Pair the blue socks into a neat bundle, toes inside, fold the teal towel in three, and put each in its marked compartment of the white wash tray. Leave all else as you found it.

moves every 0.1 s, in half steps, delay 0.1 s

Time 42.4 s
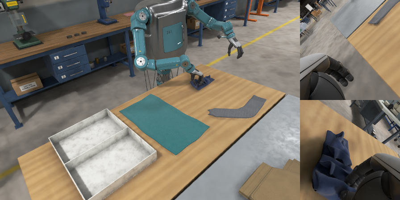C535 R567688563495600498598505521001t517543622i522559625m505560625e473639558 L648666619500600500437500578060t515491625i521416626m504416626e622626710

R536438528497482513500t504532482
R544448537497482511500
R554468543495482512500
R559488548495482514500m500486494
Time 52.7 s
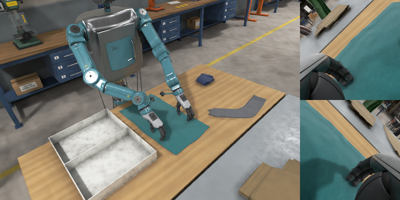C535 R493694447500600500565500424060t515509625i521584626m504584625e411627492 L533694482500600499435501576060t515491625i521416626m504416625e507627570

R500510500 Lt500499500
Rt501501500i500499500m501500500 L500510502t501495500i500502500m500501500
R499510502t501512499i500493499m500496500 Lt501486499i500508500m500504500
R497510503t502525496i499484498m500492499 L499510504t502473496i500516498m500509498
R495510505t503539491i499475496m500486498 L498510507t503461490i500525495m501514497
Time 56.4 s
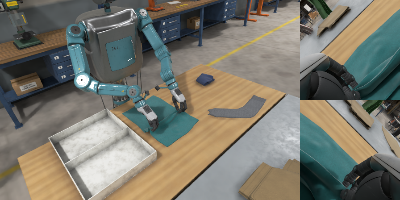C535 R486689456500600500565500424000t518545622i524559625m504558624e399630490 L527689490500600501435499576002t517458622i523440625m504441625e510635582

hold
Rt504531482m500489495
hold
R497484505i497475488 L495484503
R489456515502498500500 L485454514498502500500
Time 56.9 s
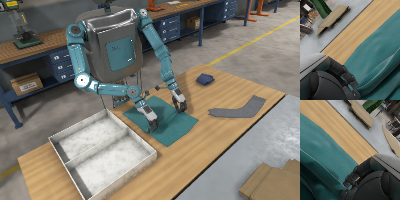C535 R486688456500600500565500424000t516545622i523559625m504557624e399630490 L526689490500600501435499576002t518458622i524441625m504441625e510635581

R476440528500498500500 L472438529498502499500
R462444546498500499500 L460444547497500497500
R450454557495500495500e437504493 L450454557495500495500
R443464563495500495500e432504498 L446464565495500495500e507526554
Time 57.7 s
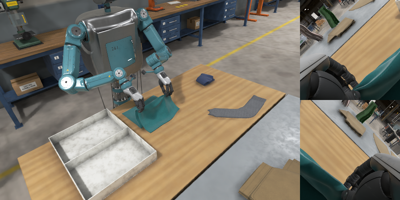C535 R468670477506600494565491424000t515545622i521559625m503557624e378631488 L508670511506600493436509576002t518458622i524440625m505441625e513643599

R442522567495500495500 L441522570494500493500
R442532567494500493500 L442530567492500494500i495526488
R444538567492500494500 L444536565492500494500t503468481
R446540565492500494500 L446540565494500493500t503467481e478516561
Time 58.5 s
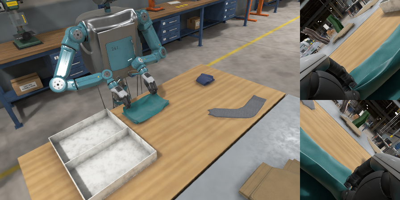C535 R446685503515597483563477426000t515545622i520559625m503557624e355638503 L486685537515597482437524574002t516457622i521439626m505441625e504651625

R482534521495500497500i499473487 L480534521
R492516510m501488494 L492516510
hold
L500502500500500500500
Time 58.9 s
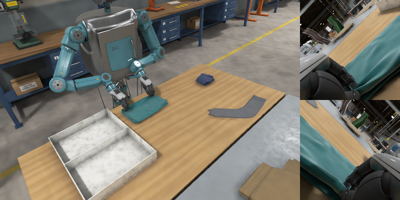C535 R443691506517596480563474427000t516546622i521559625m504558625e352639507 L483691540517596480438526574002t517457622i522440626m505441625e501652629

L500500500
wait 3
R502502500
hold
hold
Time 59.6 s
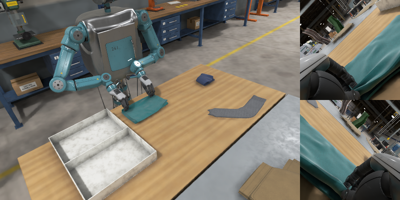C535 R443691506517597480563474427000t516545622i521559625m503557624e352639507 L483691540517596480438526574002t517457622i522440626m505441625e501652630

hold
R498500500t504528484i498475489m501489495 Lt503473486i498524490m499512495
R497500503t502514493i499485494m501494497 L499500502t502476488i498521491m499510495
R497500505t500496501i499496499m501500500 L497500505t502483493i500517494m500508497
R497500505t499489503i499500500m501502501 L495502505t501497499i502508498m501503499
R495500505t499486503i499503500m500505501 L495502505t499509501i500500499m500498500
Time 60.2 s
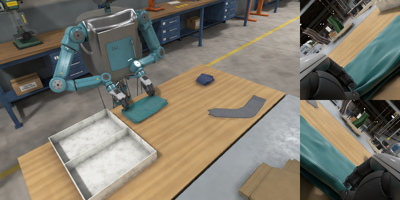C535 R443691507517597480563474427000t516544622i522559625m504558625e352639507 L482691541517596480438526574003t516458623i521439626m504441625e501652630

Rt499489502i500502500m500504501 L495500505t498508501i499501499m500499499
R497500503t500492500i500505500m500506500 L497498505t498512501i500496499m500495500
R497500505t500499500i500501500m500501500 L497500503t499508501i500497500m500497500
R495500505t500497500i500505500m500504500 L497500503t500507500i500494500m500494500
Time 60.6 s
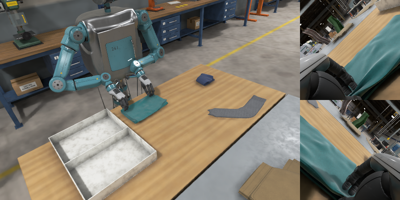C535 R442691508517597480563474427017t515530625i521562625m504563626e351639507 L482691542517596480438526574013t515467624i521439625m504439625e500652631

R495500505t500499500i500502500m500501500 Lt500501500i500497500m500498500
R495502505t500495500i500506500m500506500 Lt500504500i500495500m500495500
Lt500503500
R499500502
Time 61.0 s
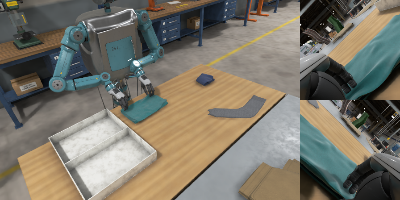C535 R441691509517597480563474427023t515528625i521566625m504566626e350639508 L481691542517596480438527574025t515473624i521434625m504434625e500652631

Rm500501500
hold
hold
hold
R503486495508500506500t500498500i500501500m500501500 L503488497510508506500t501502500i500498500m500498500
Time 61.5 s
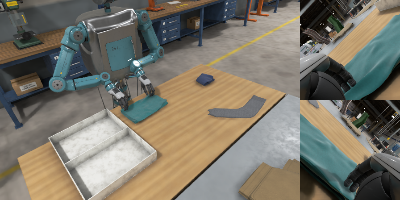C535 R441691509517597480563474427030t515525625i521569625m504570626e350639508 L481691542517596480438526574030t515476624i521431625m504431625e500652631

R506474490517500512500 L509474494517516512500m500497500
R510468489520500516500t500496500i500504500m500504500 L510466489522520513500t500504500i500496500m500496500
R511466487519500518500t501499500i500501500m500501500 L511466487522518515500t500502500i500498500m500498500
R523456474516500515500t501494500i500506500m500506500 L523456474518508514500t500507500i500493500m500493500e529488452
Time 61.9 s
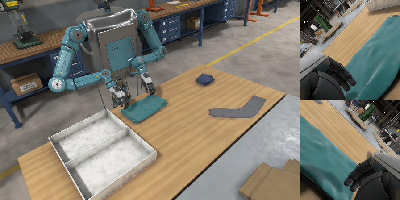C535 R442686508508599491564488424035t515522625i521572625m504572626e352638504 L482686541508599491445512583036t515479624i521428625m504428625e505651628

R535446457515500513500t500499500i500501500m500501500 L537446458515496511500t500502500i500498500m500498500e524488437
R537446442513500511500t500494500i500506500m500506500 L551446455513488511500t500507500i500493500m500494500e519488436
R531452433513500509500t500499500i500501500m500501500 L559452463513484511500t500502500i500498500m500499500
R522460437511500510500t500494500i500506500m500506500 L560462475511484510500t500507500i500493500m500493500
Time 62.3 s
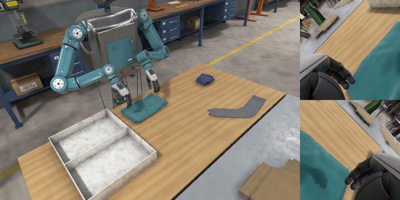C535 R448676498499600501565502424043t515518625i521576625m504576626e361635496 L491676534499600501442498581047t515484624i521422625m504422625e510648617

R515468445508500508500t500490500i500510500m500510500e521472466 L553470481510486506500t500511500i500490500m500489500
R508482467505500505500t500487500i500512500m500512500 L531484491i500490500
L511494495502496501500
hold
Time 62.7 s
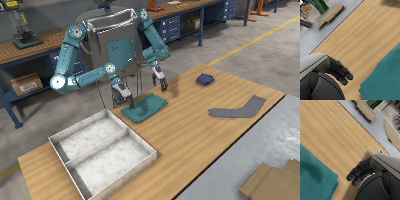C535 R451670489494600507565509424065t515507625i521587626m504587626e366630490 L499671531494600507436491576067t515494625i521412625m504412625e513646610

hold
hold
hold
R521520493500498500500 L504520485500498498500
R544542485500496500500 L510540467500496498500
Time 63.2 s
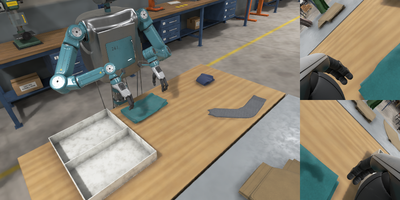C535 R451671489494600507565509424070t515504625i521589626m504589626e366630490 L499671530494600507435491576069t515495624i521411625m504411625e513646609

R561556479500494500500 L513554454500494500500
R563560479500494500500 L515560451500494500500
R548560484500496498500 L510562463
R531560491498496499500 L506560476498498500500
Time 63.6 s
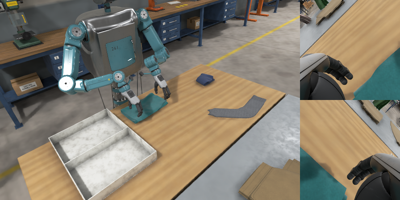C535 R463682485493600507568510427070t515504625i521589626m504589626e375634492 L502683521494600508432491573070t515495624i521411625m504411625e510646605

R514554497 L502552489498498500500
R504542499 L500542498
R500524500 L500524500
hold
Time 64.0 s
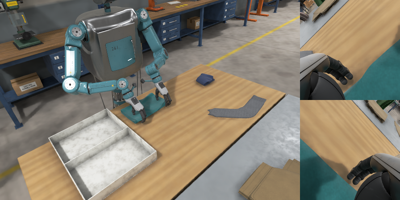C535 R466693484493600506569509428070t515504625i521589626m504589626e378637495 L503693519494600507432491572070t515495624i521411625m504411625e507648605

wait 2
Rt500501499
hold
R500504500 L500504500
R500508500 L500508500
R500510500 L500508500t501500500
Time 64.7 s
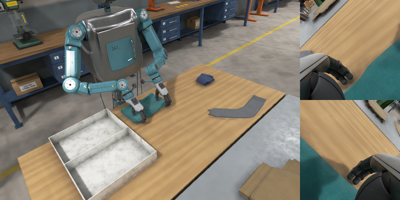C535 R466693484494600506569509428070t515504624i521589626m504589626e378638495 L503693519494600507432491572070t515496624i521411625m504411625e507648605

R500510500t501500500 L500508500
R500510500 L500508500
Rt501503501i500498500m500498500 L498508500t500497500i500503500m500502500
R499510502t501507501m500499500 Lt500494500i500504500
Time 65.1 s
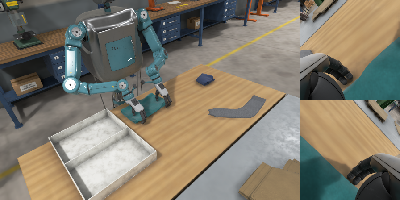C535 R466694484494600506569508428070t515503624i521589626m504588625e378638495 L503694519494600506432491572070t515496624i521411625m504411625e506648605

R497508503t501514500i500493500m500497500 L497508503t501485500i500509500m500505500
R495508505t502527498i500486499m500492499 L497508505t502472497i499517499m500510499
R495508505t502531496i499483499m500490499 L497508505t503467495i499520498m500512499
R495508503t504540489i499476495m500484497 L497508505t502471494i500518497m500513498
